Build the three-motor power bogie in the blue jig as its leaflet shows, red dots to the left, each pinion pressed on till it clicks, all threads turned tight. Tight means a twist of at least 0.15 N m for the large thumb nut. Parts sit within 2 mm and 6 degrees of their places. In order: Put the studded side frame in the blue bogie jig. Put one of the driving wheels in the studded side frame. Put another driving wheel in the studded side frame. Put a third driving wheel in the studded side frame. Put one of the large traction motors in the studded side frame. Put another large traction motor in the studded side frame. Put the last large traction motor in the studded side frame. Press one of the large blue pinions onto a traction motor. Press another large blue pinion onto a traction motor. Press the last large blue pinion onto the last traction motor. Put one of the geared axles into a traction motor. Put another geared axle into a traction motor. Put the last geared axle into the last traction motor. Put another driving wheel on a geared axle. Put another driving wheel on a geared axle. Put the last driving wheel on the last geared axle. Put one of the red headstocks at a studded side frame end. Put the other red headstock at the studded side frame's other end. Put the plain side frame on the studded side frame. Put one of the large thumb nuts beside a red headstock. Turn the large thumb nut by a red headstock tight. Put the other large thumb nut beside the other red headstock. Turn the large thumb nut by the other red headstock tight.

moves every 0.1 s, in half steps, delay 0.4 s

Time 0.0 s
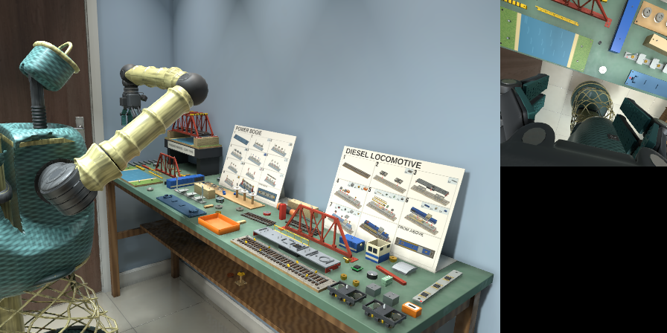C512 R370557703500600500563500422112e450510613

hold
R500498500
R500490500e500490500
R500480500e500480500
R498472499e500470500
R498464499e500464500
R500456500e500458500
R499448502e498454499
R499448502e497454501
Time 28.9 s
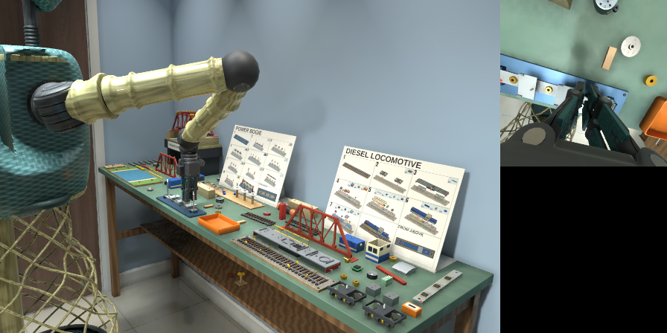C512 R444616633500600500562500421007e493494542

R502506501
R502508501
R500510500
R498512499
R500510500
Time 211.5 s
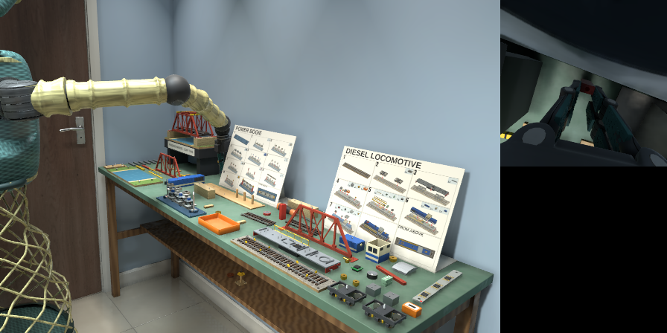C512 R473614754509599508567500426021e430513643

R490466494
R476440482
R456424468500504500500
R441414454499518502500
R431416444498534503500
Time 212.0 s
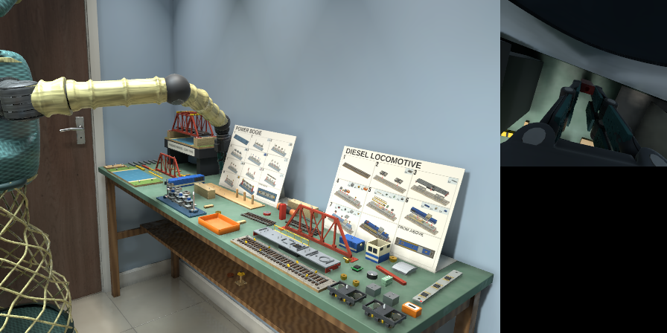C512 R472610753509599509567500426021e430510641

R425420438497546505500
R423426433497554505500
R426440420497558505500
R429456406497560505500
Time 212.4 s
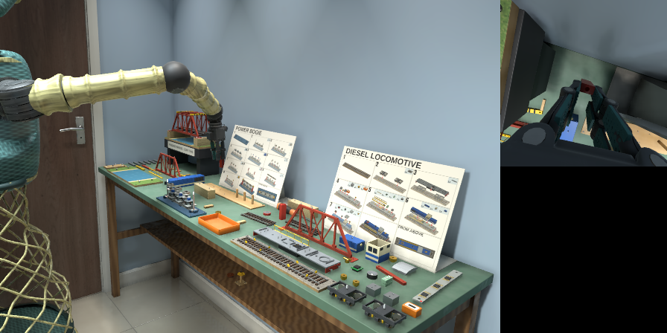C512 R458591742510599507553501415021e432497627

R436476394498564503500
R441490390498566503500
R443500387496566502500
R443502387497564501500e496506403
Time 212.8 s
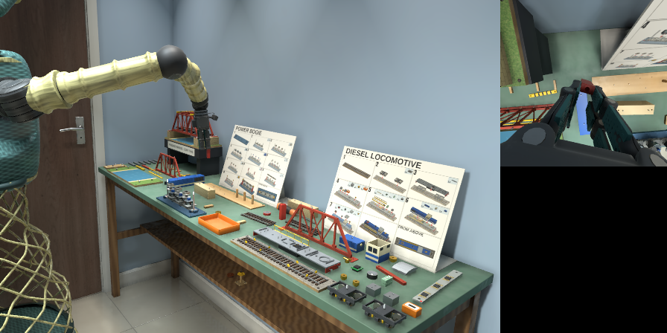C512 R445580727510599503518501402021e431486610

R441500386497562501500e494514402
R443500387497562501500e492520398
R443500387498558499500
R445502388497554498500
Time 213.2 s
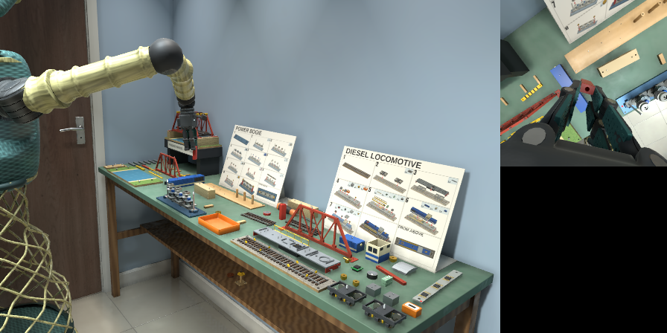C512 R432579703510599498470501405021e431484589

R451504400497544498500
R460508422497534498500
R475518451497520501500
R486526476497508501500
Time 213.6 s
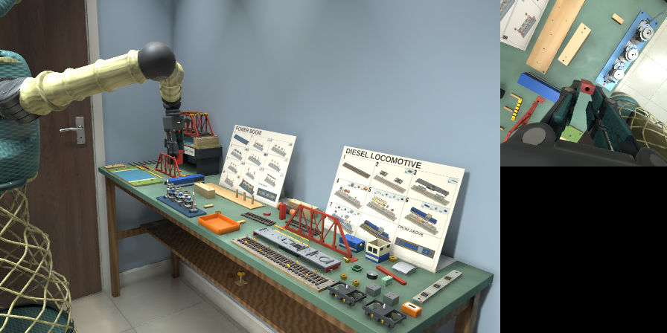C512 R419579675510599494430502429021e428490565

R496528491
R498530499
R498528499
R498524499
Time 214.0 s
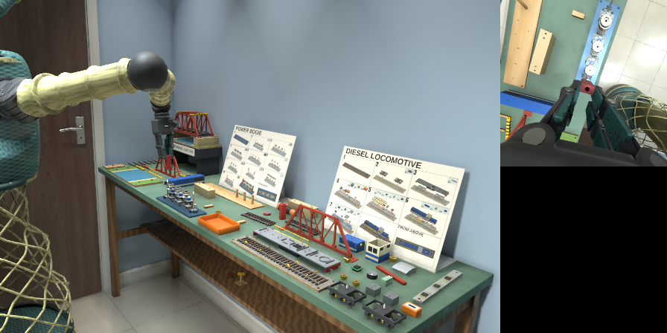C512 R415583666509599492421502438021e426497555

hold
R499504502
hold
hold
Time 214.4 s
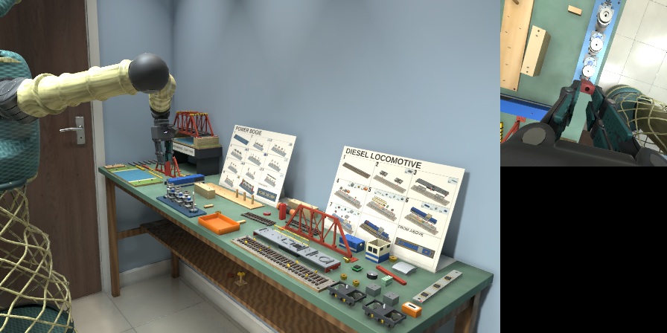C512 R414588666509599491421502438021e427498556

hold
R499500502499500502500
R499500502497500505500
R499504502495502504500
R499508502
R499508502
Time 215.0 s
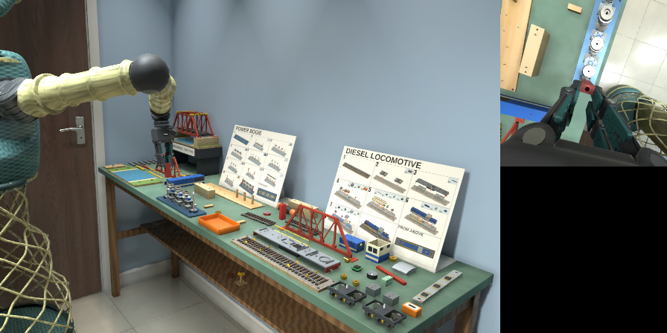C512 R415589666509599491421502438021e427498557

R500506500
R498506499
hold
R499500502
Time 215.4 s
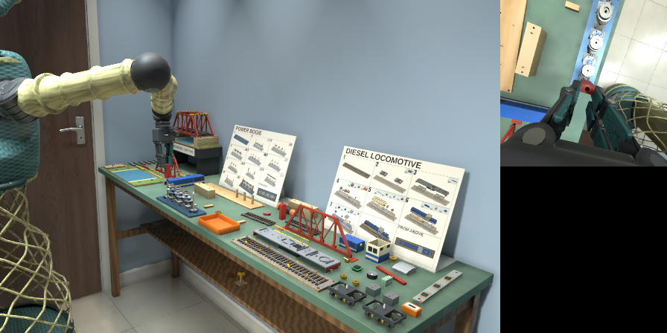C512 R415590666507599489421498439021e427497559

hold
hold
hold
hold
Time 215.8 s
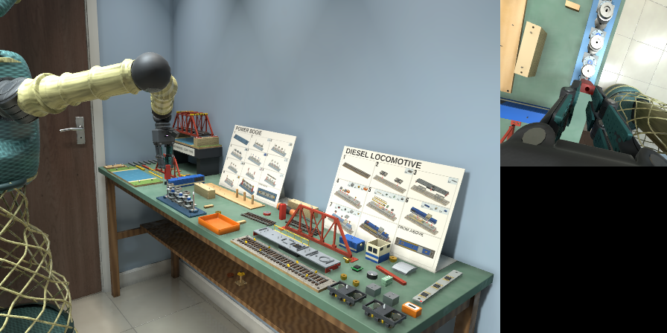C512 R415591666507599489421499439021e428497559

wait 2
R500502500
R499502502
hold
R497502501
hold
R497502498
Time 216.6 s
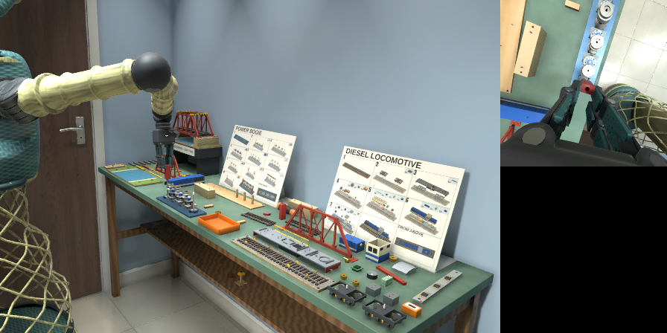C512 R415591666507599489421498439021e428497559

R499502497
hold
R502500501
R501498503
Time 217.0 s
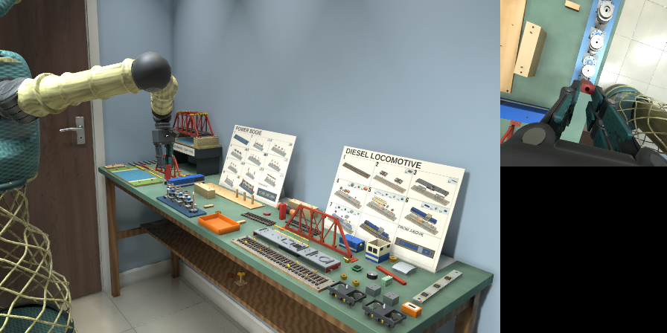C512 R415591666507599489421499439021e428497559

R500498504
hold
R497500501
hold
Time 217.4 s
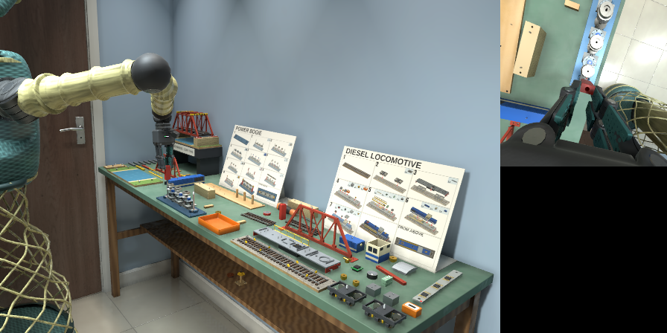C512 R415591666506599489421498439021e427497559

hold
hold
hold
R497502501
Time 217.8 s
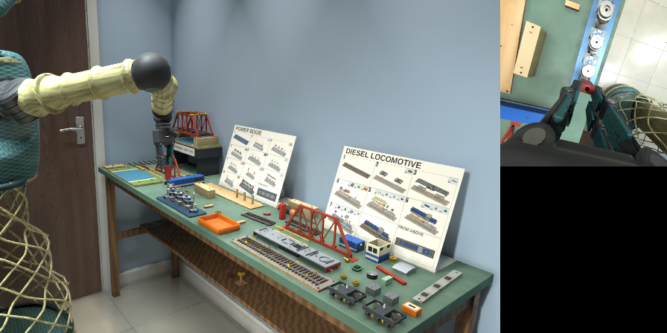C512 R415591666507599489421498439021e428497559

R497506501
R499508502
R499508502
R499508502
R499506502
R499506502
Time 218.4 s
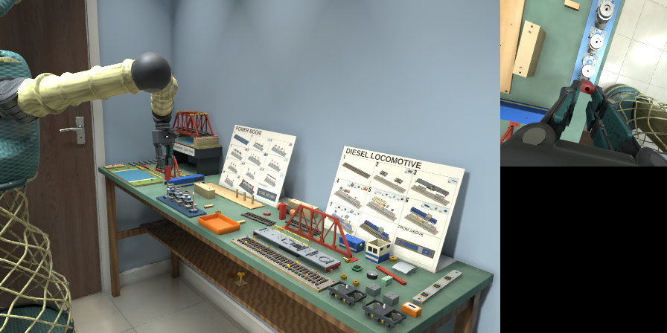C512 R415592666507599489421498439021e428497560

R499506502
R499500502
hold
hold
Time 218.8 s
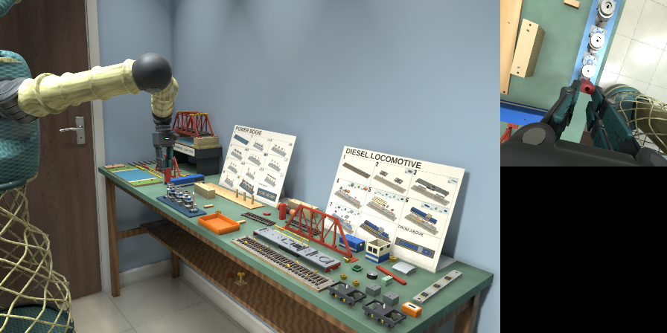C512 R415594666507599488421498439021e428497560

hold
hold
hold
R499500502
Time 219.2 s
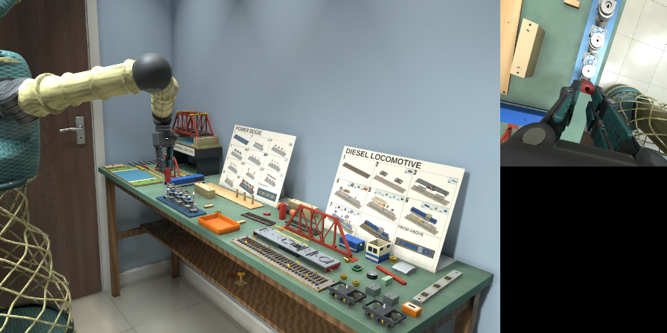C512 R415594666507599489421498439021e428497560

R501500503
R499500502
R496500502
hold
R497500501
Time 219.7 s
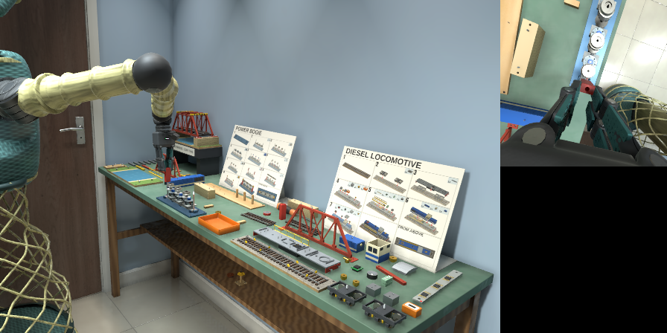C512 R415594666507599489421498439021e428497560

R498500499
hold
R500500500
R502500501
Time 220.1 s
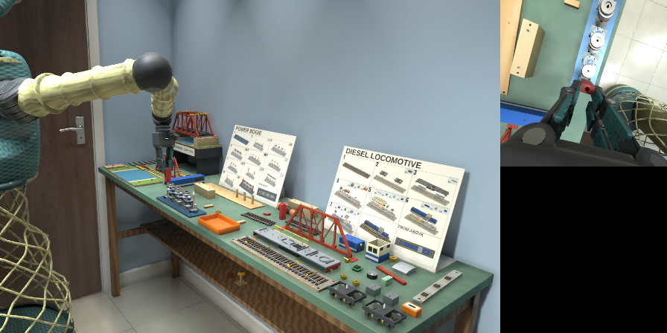C512 R415594666507599488421498439021e428497560

hold
R501500503
R499500502501498498500
R497498501
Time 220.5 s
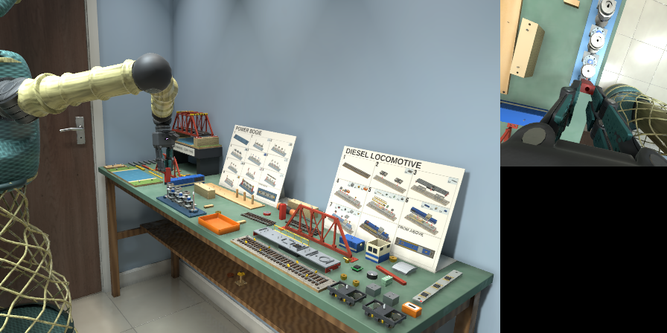C512 R415594666507599489421498439021e428497560

hold
hold
hold
R499500502
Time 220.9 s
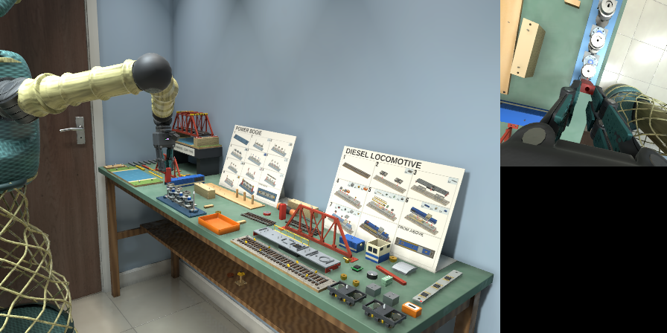C512 R415594666507599489421499438021e428497560

R499502502
R497504501
R497504501
R499502502
hold
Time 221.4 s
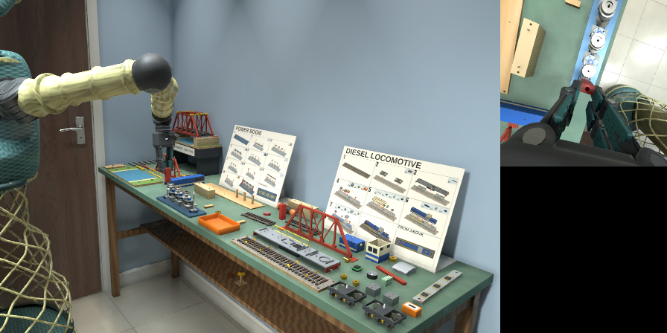C512 R415594666507599489421499438021e428497560

R499500502
hold
hold
R499514502
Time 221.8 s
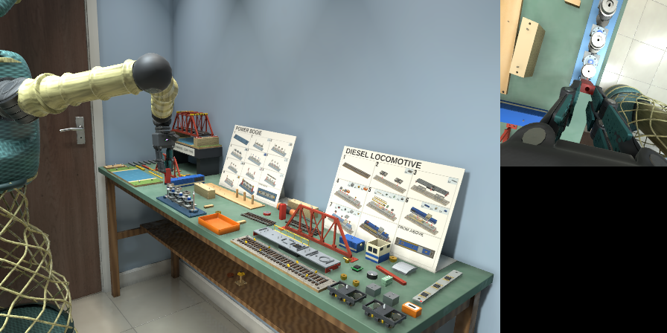C512 R415595666507599489421499438021e428497560

R499530502
R499544502
R499548502
R499544502
R499536502
R499524502
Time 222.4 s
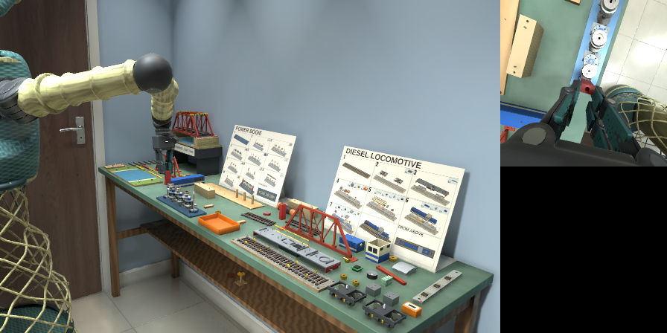C512 R415601666507599489421499438021e429498562

R499514502
hold
hold
R499500502
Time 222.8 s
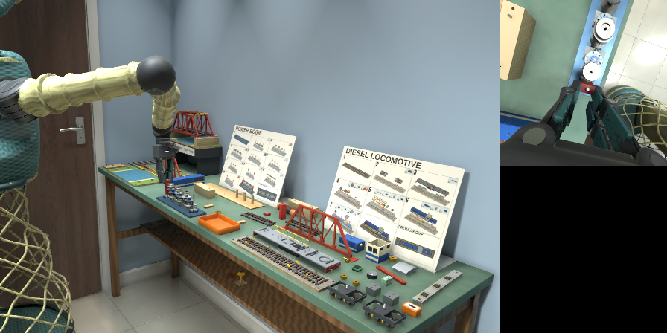C512 R415609666507599489421499438021e430499565

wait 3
R499500502500500500510
R499500502500500500509
hold
hold
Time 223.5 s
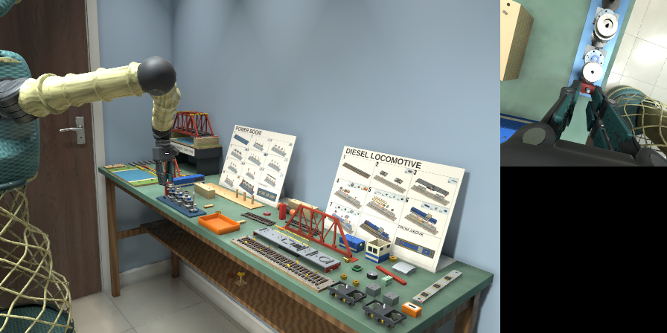C512 R415609666507599489421499438021e430499565

R500496500
R500486500
R499470502
R496444502
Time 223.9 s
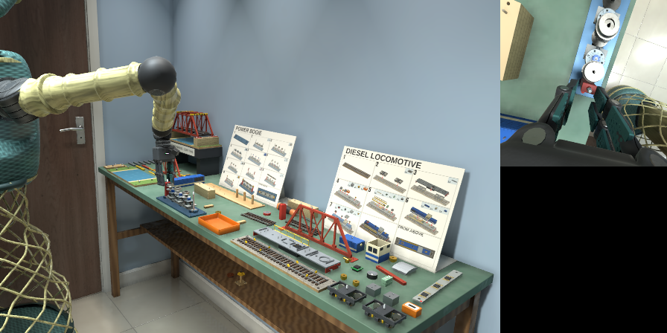C512 R415609666507599489421499438030e430499566

R494420506
R481426521502496504500
R463448544504490505500
R448474567508480507500
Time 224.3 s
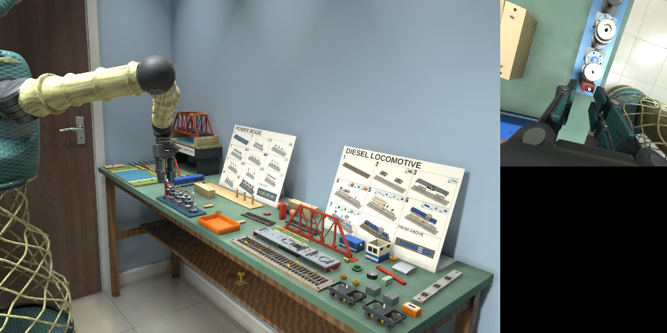C512 R414600666507599489421499438030e429498563

R436492579512474511500
R446500566510478510500e511490557
R464500542509486505500e506496538
R481500521505494503500e502498520
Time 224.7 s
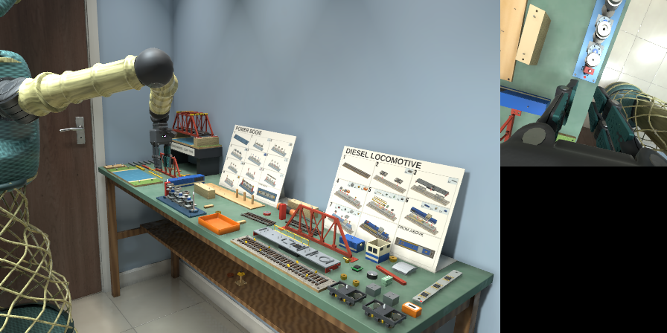C512 R406591677504600495429499430030e429491568

hold
R499500502
hold
hold
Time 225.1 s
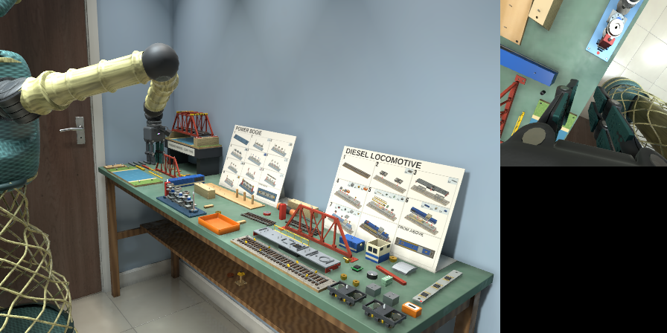C512 R399591685500600499435500424030e430489578

hold
B500500501
B498500504
B496500510
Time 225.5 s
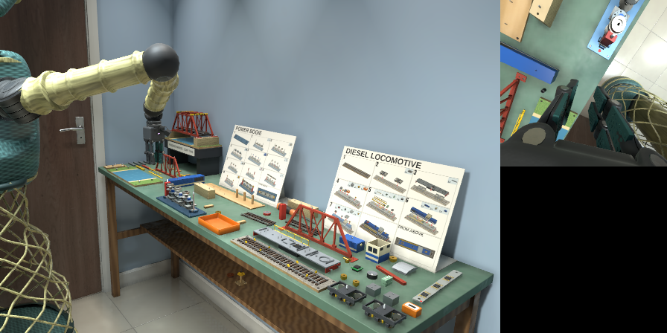C512 R399591686500600500435500424030e431489578

B494500517
B492500523
B490500529
R499498502 B488500535
B485499540
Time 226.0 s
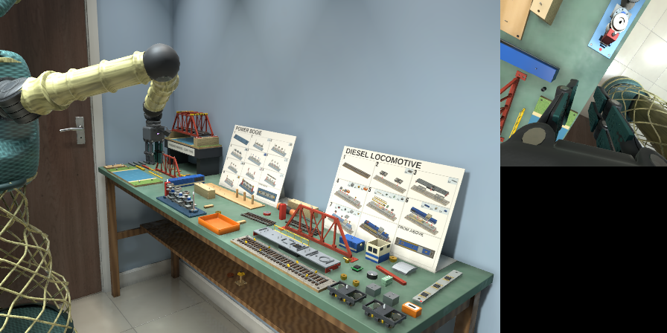C512 R396591688500600500437500422030e431489582

R496500502 B483499546
B482499550
R497498501500498500500 B480499555
B478499560
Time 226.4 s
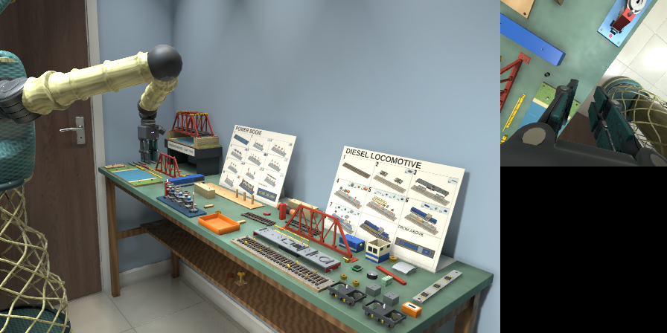C512 R388591697500600500444500417030e431489596

B477499564
B476498568
B474498572
R497500501 B473498574
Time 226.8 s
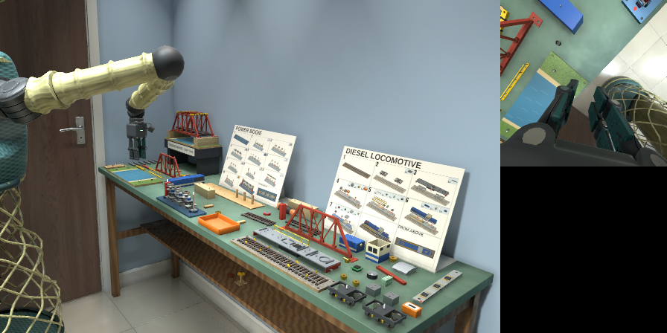C512 R369591711500600500459500409030e428489619

B472498576
B471498579
B471498581
B470497583
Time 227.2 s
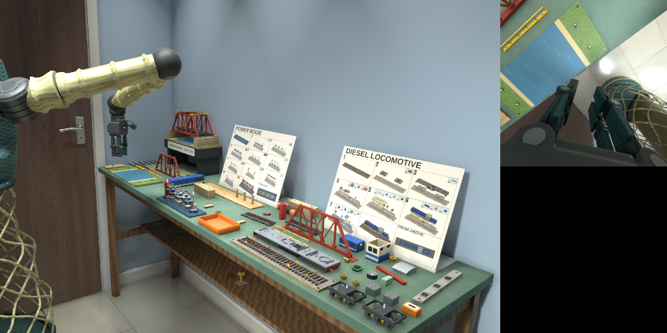C512 R337591725500600500482500402030e418489647

B469497584
B469497583
B470497582
B470497583
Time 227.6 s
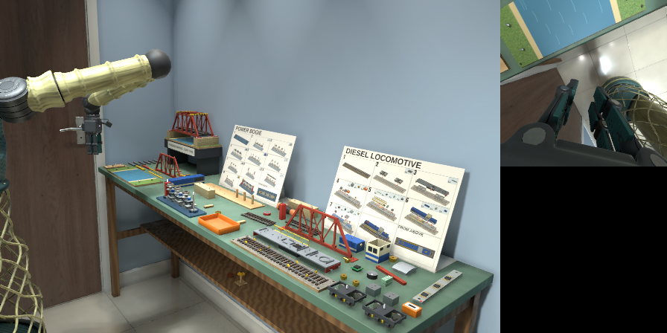C512 R302591732500600500507500400030e400489677

B470497582
B470497581
B471497579
B471497577
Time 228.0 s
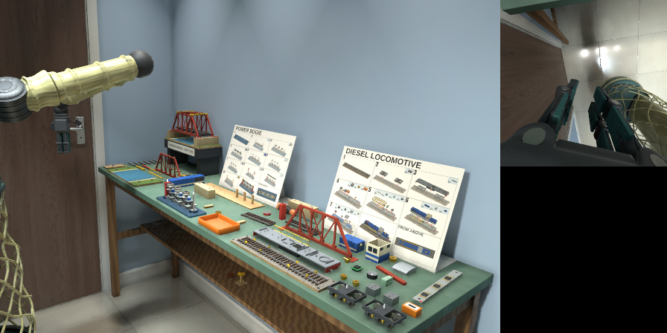C512 R269591730500600500529500404030e373489701

B472498574
R500500500 B474498571
B475498569
B476498566
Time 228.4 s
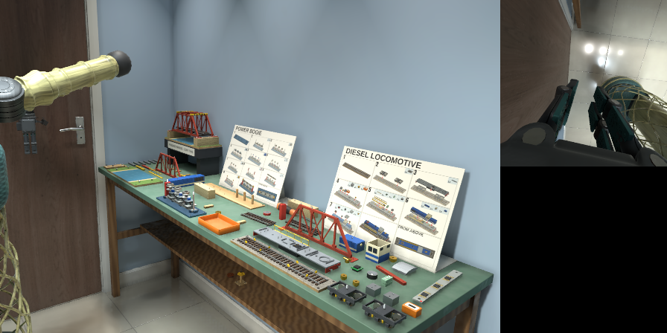C512 R235591720500600500552500415030e343489717

B478498562
B479498558
B481498553
B483498547
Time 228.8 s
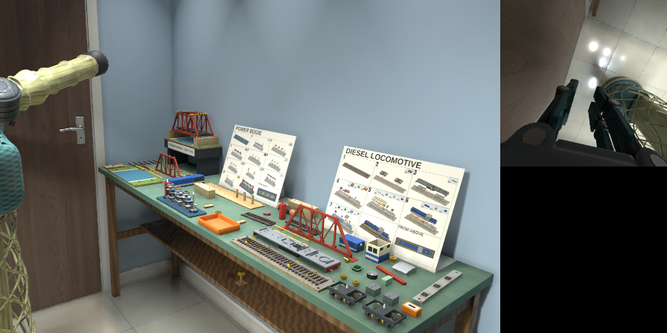C512 R208591704500600500569500428030e315489725

R502500501 B485498543
B487498537
B488499532
B490499527
